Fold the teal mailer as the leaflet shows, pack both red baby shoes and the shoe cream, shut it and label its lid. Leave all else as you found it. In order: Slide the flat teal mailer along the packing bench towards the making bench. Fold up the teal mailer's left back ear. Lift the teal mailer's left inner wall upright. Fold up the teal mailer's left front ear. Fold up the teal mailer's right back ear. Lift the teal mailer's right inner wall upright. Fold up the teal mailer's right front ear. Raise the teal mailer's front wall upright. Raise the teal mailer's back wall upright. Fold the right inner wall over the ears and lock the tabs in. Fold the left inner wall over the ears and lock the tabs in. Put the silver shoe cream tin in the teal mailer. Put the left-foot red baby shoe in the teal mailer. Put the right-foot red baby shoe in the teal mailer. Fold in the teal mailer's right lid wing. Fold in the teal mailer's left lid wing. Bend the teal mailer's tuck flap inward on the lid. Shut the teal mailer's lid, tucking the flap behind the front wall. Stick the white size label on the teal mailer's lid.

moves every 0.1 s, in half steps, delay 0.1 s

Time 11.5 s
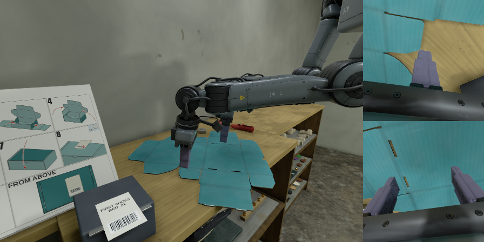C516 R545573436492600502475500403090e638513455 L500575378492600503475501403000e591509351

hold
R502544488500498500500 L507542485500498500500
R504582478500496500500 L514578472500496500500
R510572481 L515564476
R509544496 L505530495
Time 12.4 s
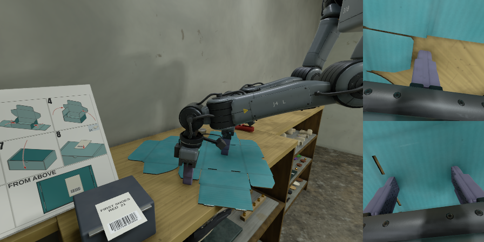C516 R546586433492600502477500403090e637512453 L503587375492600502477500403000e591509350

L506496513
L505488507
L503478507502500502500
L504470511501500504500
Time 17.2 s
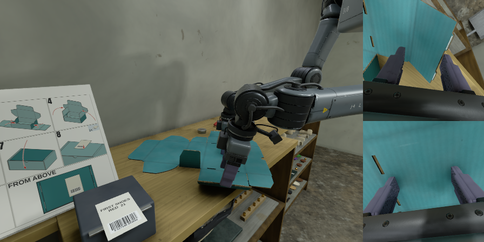C516 R546586433492600502476500403089e637512453 L528570361481596518478514403061e628516355

L487542449495502483500
R508518502500498500500 L488594455490502478500
L499586475491502484500
L505538505
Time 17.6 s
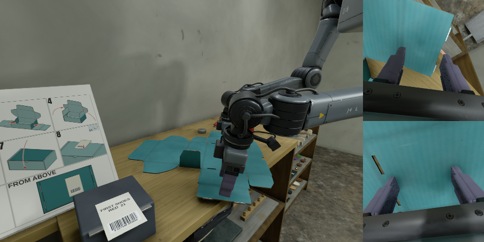C516 R546586433491600502477500403089e637512453 L526582353492599514478512403060e619517348

L509488526505500505500
L510450532510498514460
L512438543510496520460
L517446560506498520460e552498514
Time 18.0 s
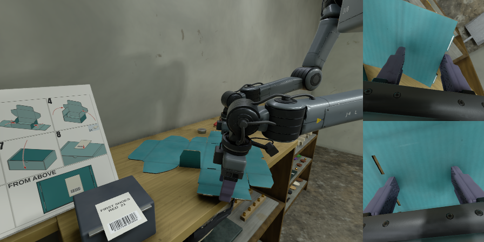C516 R546586433492600502477500403089e637512453 L527577358486598517478513403061e626516353

L514470554495498517500e543504445
L510500534482500519460
L507510518472500517470
L509508518469500510500
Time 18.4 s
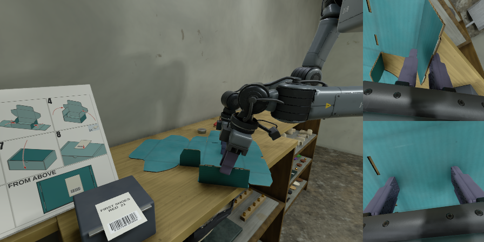C516 R546586433491600502477500403089e637512453 L529571366473596510478504403021e631517338

L510508512478500506500
hold
hold
hold
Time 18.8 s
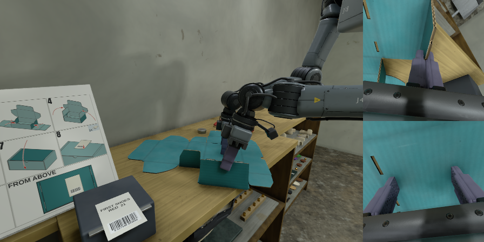C516 R546586433491600502477500403090e637512453 L530571369467594496477488403003e622514319

hold
L498492498496500501500
L497476504
L498454512494500501500
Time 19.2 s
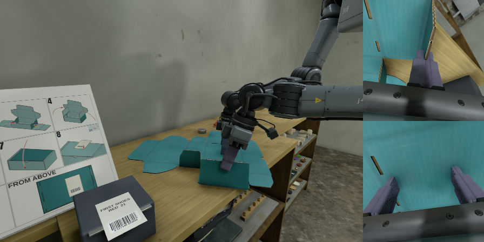C516 R546586433491600502477500403090e637512453 L530570370467594495477487403003e621514319

L502440521494500501500
L506434534496500501500
L509436547496500501500
L513446558496500501500
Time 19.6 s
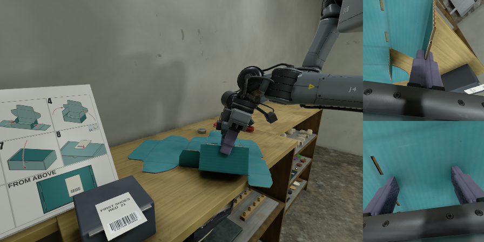C516 R545586433491600502477500403090e637512453 L531557376467594491477483404003e613513318

L515458562498498502500
L512474555498498502500
L509486540
L504492521
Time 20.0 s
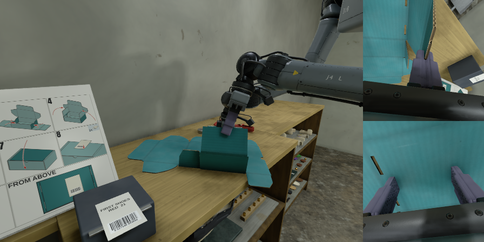C516 R545586433491600502477500403090e637512453 L534550387466593488477480405003e605512321

L499498504502500500540
L492504476504500499540
L487512453511500498540
L485522442515498497540
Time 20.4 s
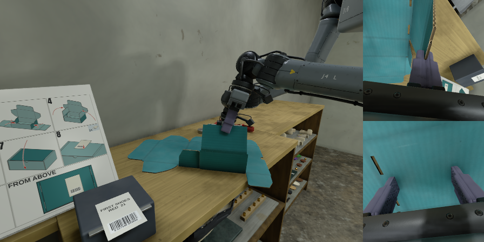C516 R545586433491600502477500403090e637512453 L533550386466594490477482405009e610513321

L491532441517498495529
L505524450521500496500
L522514459525500495500
L528508463525500495500
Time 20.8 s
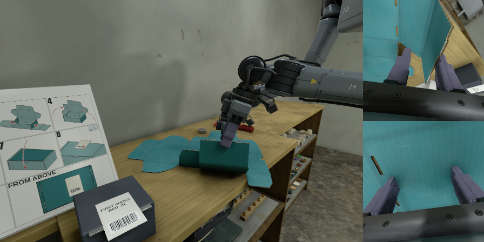C516 R545586433491600502477500403090e637512453 L531555375469595502477495403043e625516328

L552512463518500493460
L589514462503500494460
L602530465493500495460
L589554470489500494500
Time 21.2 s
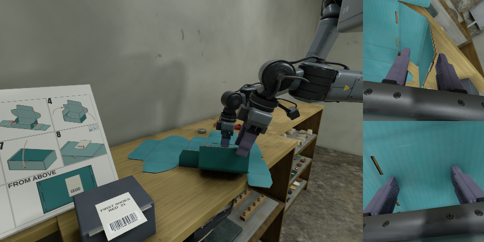C516 R545586433491600502477500403090e637512453 L546558366474596513477507403045e652513343

L565580480491500494460
L541602486491500494500e509492445
L522598492495500495500e492500470
L511574496498500498500e488504490
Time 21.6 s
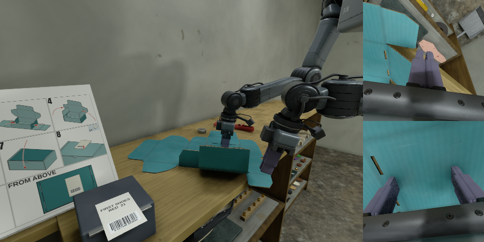C516 R545586433491600502477500403090e637512453 L558574362478597507477502403000e656511331

L504548499e492504500
L504530503e493502503
L503516505e494502499
L504506509e494500497
